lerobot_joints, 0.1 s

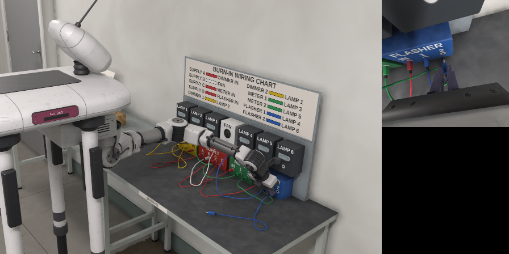R joints -9 90 97 87 -55 -78 -84, 841 -315 49, 57 1 -82, 2 -100 0, 10. Torso joints 597. Camera -460 -1277 922, 62 70 -35, 76 -65 4
{"j1.pos": -9.2, "j2.pos": 90.2, "j3.pos": 96.9, "j4.pos": 86.7, "j5.pos": -55.4, "j6.pos": -78.0, "j7.pos": -84.5, "grip.pos": 9, "t1.pos": 596.7}

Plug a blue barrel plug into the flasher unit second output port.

{"j1.pos": -8.4, "j2.pos": 89.8, "j3.pos": 96.6, "j4.pos": 83.7, "j5.pos": -55.4, "j6.pos": -76.8, "j7.pos": -82.4, "grip.pos": 0, "t1.pos": 596.7}
